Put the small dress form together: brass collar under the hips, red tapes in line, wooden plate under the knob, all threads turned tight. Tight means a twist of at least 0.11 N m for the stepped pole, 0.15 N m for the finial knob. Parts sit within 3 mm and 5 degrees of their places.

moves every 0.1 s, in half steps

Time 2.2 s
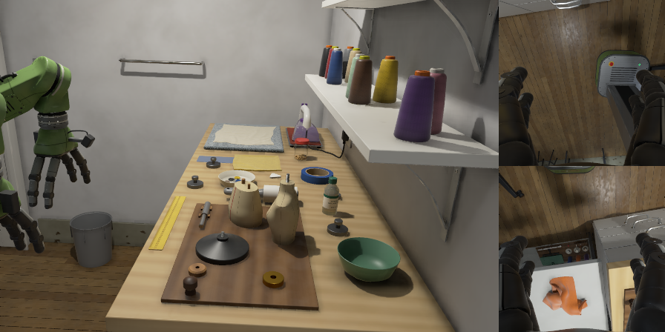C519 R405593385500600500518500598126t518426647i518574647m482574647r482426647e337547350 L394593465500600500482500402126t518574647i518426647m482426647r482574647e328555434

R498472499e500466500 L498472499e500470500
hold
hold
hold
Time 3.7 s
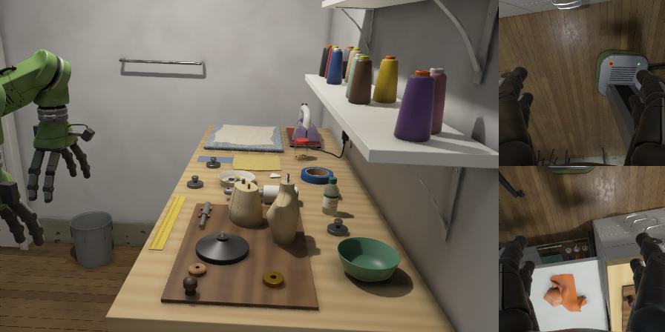C519 R405591386500600500517500599126t518426647i518574647m482574647r482426647e338542351 L394591466500600500483500402126t518574647i518426647m482426647r482574647e329552434

B516520511
B522527514
B528534518
B533541522
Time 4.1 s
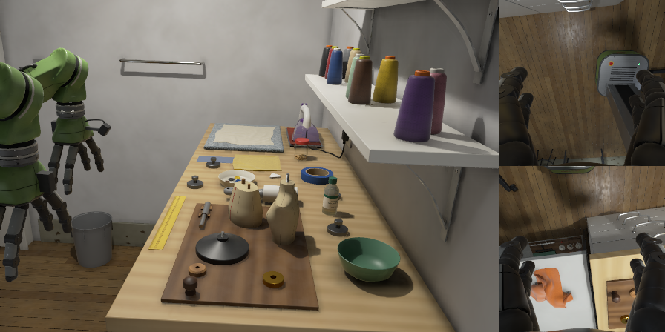C519 R415590399500600500513500599126t518426647i518574647m482574647r482426647e350543362 L401590479500600500487500401126t518574647i518426647m482426647r482574647e337552445

B536546524
B539549526
L497498501 B542552528
B544555529
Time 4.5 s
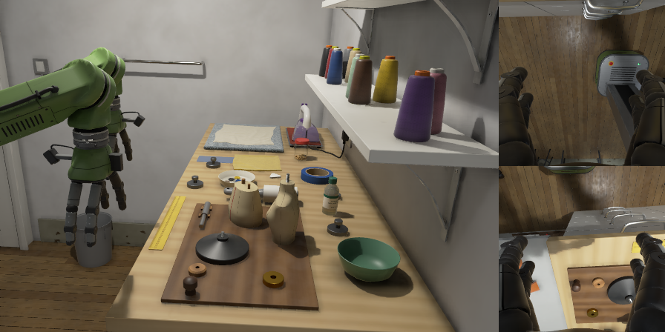C519 R433591427500600500506500600126t518426647i518574647m482574647r482426647e371542384 L414591505500600500494500400126t518574647i518426647m482426647r482574647e352552466

B544556530
B543555530
B543554529
B541551527
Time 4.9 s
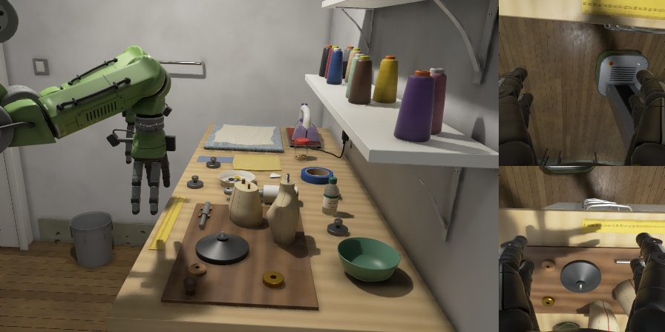C519 R449591455500600500498500600126t518426647i518574647m482574647r482426647e392542411 L424591532500600500502500400126t518574647i518426647m482426647r482574647e366552491

B538547525
B534543523
B530537520
B525531517
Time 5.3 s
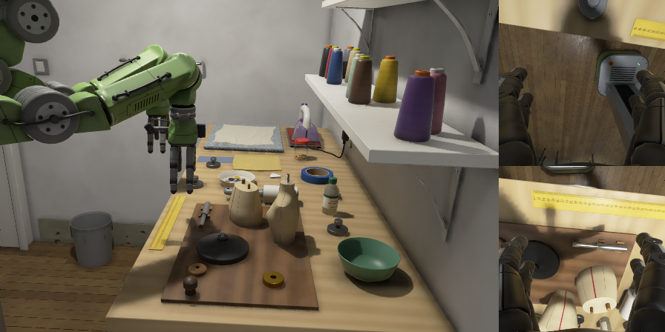C519 R463591486500600500490500600126t518426647i518574647m482574647r482426647e407542434 L432591561500600500510500400126t518574647i518426647m482426647r482574647e376551512

B519523513
B513516509
B507508504
hold
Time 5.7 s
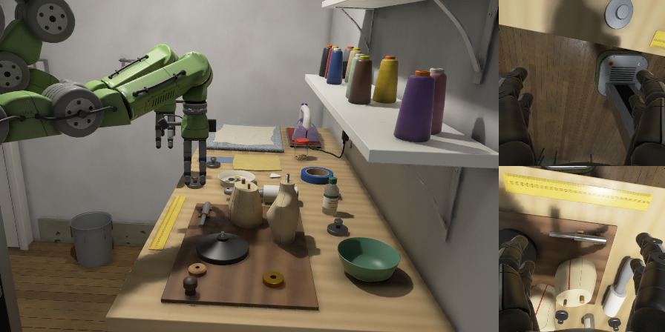C519 R467591497500600500487500599126t518426647i518574647m482574647r482426647e413543443 L434591571500600500513500401126t518574647i518426647m482426647r482574647e379551520

hold
hold
hold
hold
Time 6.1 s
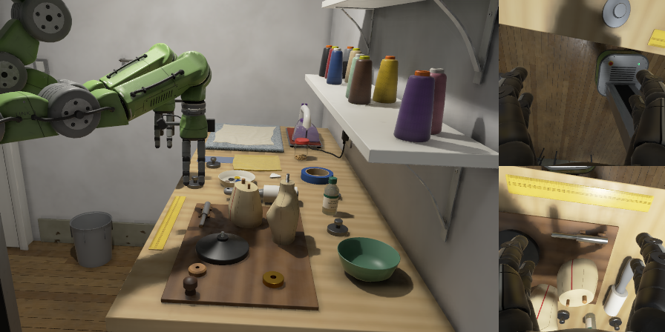C519 R467590496500600500487500599126t518426647i518574647m482574647r482426647e413542443 L433590570500600500512500401126t518574647i518426647m482426647r482574647e380552520

hold
hold
hold
hold
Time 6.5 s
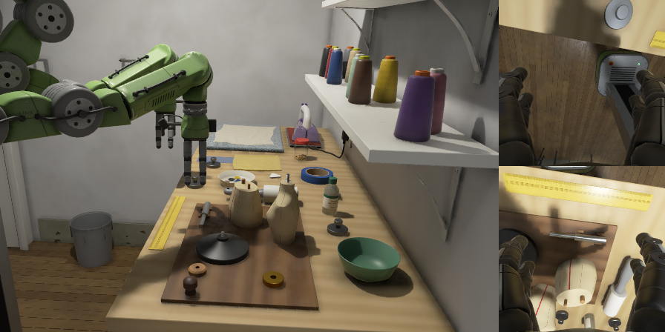C519 R468591497500600500487500599126t518426647i518574647m482574647r482426647e413542444 L434591571500600500513500401126t518574647i518426647m482426647r482574647e380552520

R498502493500492500500t500502500i500498500m500498500r500502500 L504500493503512500500
R501508493500482500500t500506502i500491503m500491503r500509503 L512504492506528502500
R502510494500476500500t500502500i500498500m500498500r500502500 L520508491507546504500
R504510493500476500500t500504499i500497499m500497499r500503499 L526510488509558505500t500497500i500503500m500503500r500497500
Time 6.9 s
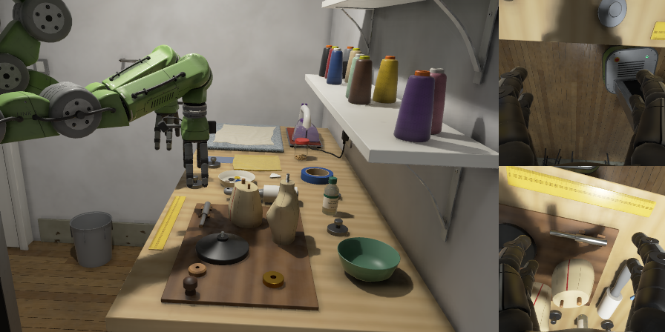C519 R468592496500600500477500597122t518430648i518568648m482568648r482432648e413543443 L436592569499600503494503400126t518574647i518426647m482426647r482574647e381554520

R502510491500476500500t500502499 L528510484507564504500t500496501i500506502m500506502r500494502
R502510491500476500500t500503499i500497499m500497499r500503499 L527508483507566504500t500486504i500522505m500522505r500478505e508512499
R500510490500476500500t500503500i500496500m500496500r500504500 L525508482505568504500t500499501i500502501m500502501r500498501e507504498
R500510490500476500500t500504500i500495500m500495500r500505500 L525508482502566504500t500492501i500512502m500512502r500488502e510502500
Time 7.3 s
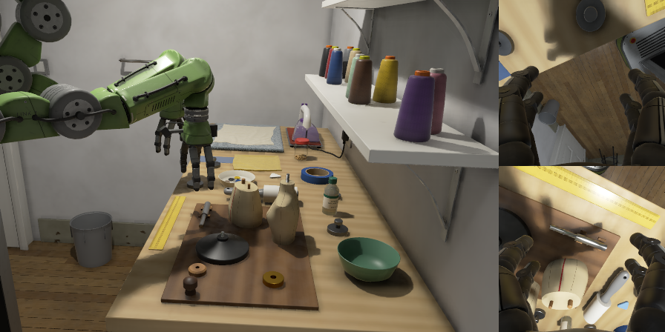C519 R469594495500600499462500593117t518433646i518566647m482566647r482434647e413543442 L442594567498600509453507412110t518565649i518439650m482439650r482561650e383557520

R500510490500476500500t500504500i500495500m500495500r500505500 L525506482502566504500t500505497i500492496m500492496r500508496e512502502
R501510493500476500500t500505500i500496500m500496500r500504500 L528506482502568504500t500499500i500501500m500501500r500499500e512502502
R501510493500476500500t500502500i500496500m500496500r500504500 L527504483502568504500t500486502i500521501m500521501r500479501
R501510493500476500500t500504500i500495500m500495500r500505500 L527504483499566504500t500499499i500498498m500498498r500502498
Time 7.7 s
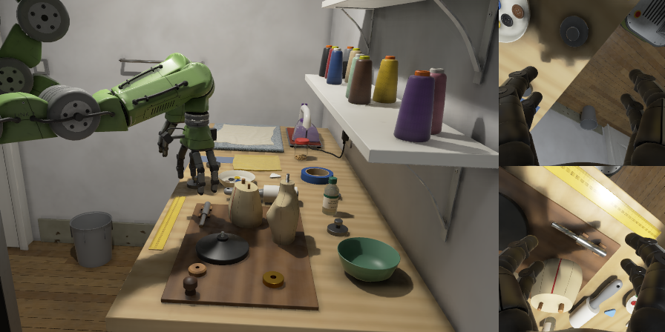C519 R469597493499600499444500583105t518439647i518560647m482560647r482440647e413543442 L449596563500599510414505450104t518562649i518442650m482442650r482558650e385557520

R502508491500476500500 L525504482499566504500t500500498i500495498m500495498r500505498
R502510491500476500500t500505500i500495500m500495500r500505500 L527504480499566504500t500508497i500486496m500486496r500514496
R502510491501476498500t500505500i500495500m500495500r500505500 L525504482499568504500
R501510493502476501500t500505500i500495500m500495500r500505500 L524504481499568504500t500500499i500499499m500499499r500501499
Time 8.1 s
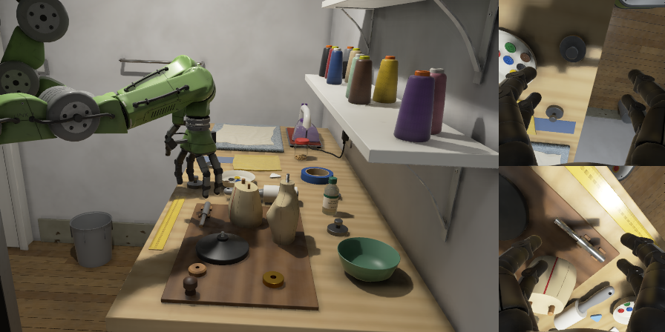C519 R470599492500600499430500572094t518445647i518554647m482554647r482446647e413544441 L454597560501600509400501497112t518564647i518436647m482436647r482564647e389560521

R501510493500476500500t500507500i500495500m500495500r500505500 L524504481499566504500e517502504
R502510491500476500500t500504500i500495500m500495500r500505500 L527502480499566504500e517500504
R500510490500476500500t500507500i500495500m500495500r500505500 L525502482499568504500e519502502
R502510491501476498500t500503500i500495500m500495500r500505500 L524504481499568504500t500498500i500503500m500503500r500497500
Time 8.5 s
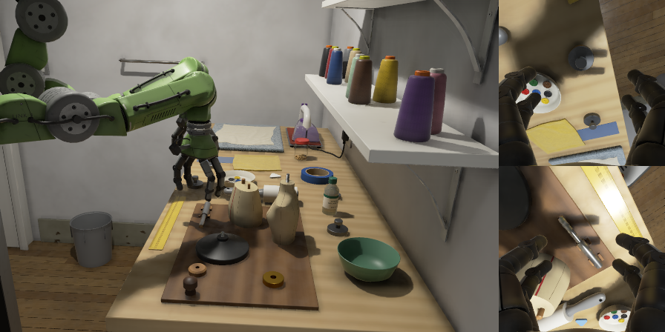C519 R470602491499600499419500558081t518451647i518548647m482548647r482452647e413544440 L460598556501600508410498544110t518563646i518437647m482437647r482563647e392560522

R501510493501476498500t500507500i500495500m500495500r500505500 L524502481499566504500t500496501i500505501m500505501r500495501
R501510493500476500500t500503500i500495500m500495500r500505500 L525502482499566504500t500490501i500513502m500513502r500487502e520500504
R502510491500476500500t500506500i500495500m500495500r500505500 L527504480497566503500t500499500i500503500m500503500r500497500e519498502
R502510491500476500500t500503500i500495500m500495500r500505500 L524504481499566502500t500495501i500510501m500510501r500490501e517502501
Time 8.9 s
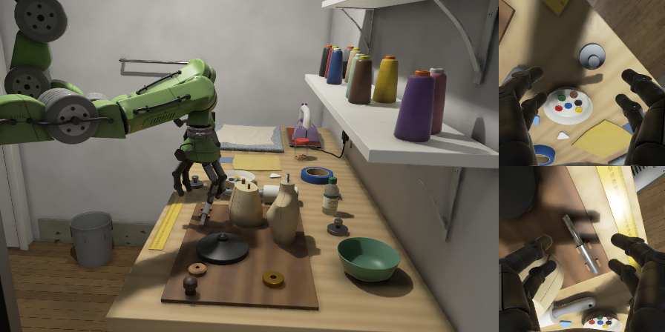C519 R471604490500600499411500545071t518457647i518543647m482543647r482457647e413545440 L465599553501600506438496578095t518556647i518445648m482445648r482555648e396560522

R502510491500478500500t500504500i500495500m500495500r500505500 L524502481499566502500t500503500i500497499m500497499r500503499
R502510491500478500500t500505500i500495500m500495500r500505500 L524502481500568503500t500495500i500509500m500509500r500491500
R502510491501476498500t500505500i500495500m500495500r500505500 L525502482500568503500t500502499i500494499m500494499r500506499
R502510491501476498500t500505500i500495500m500495500r500505500e501494496 L525502482497566503500t500499499i500498499m500498499r500502499
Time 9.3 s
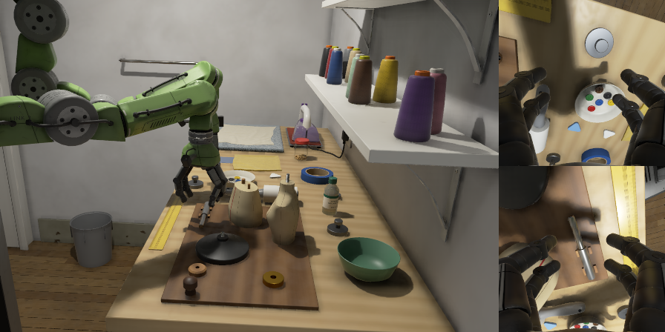C519 R472607488500600499404500527057t518463647i518537647m482537647r482463647e413545439 L471600549502600505488496599090t518555647i518449648m482449648r482551648e400562523

R504510493500476500500t500505500i500495500m500495500r500505500 L525502479497566503500t500501499i500495499m500495499r500505499
R502510494500476500500t500505500i500495500m500495500r500505500 L525502479499566502500
R504510493501476498500t500505500i500495500m500495500r500505500 L524502481499568502500
R501508493501480498500i500496499m500496499r500504499 L524500481499568502500t500497500i500502500m500502500r500498500
